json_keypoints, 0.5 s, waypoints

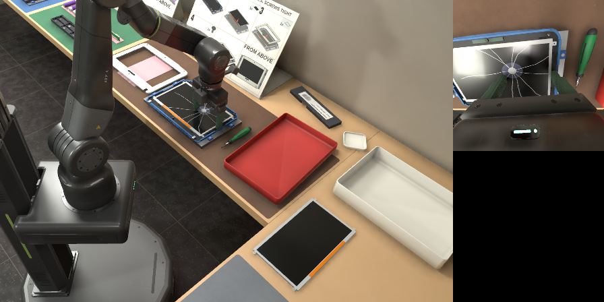R 397 218 35, -4 5 -100, 66 -75 -7, 96. Base. Camera 370 -765 900, 7 69 -72, 100 -4 5
{"arm": {"points": [401.9, 211.3, 154.2, 358.6, 261.2, 38.5, 434.5, 174.0, 30.5]}, "base": [0.0, 0.0, 0.000]}

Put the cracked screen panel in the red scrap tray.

{"arm": {"points": [401.1, 211.2, 147.9, 357.8, 261.2, 32.4, 433.0, 174.6, 24.0]}}
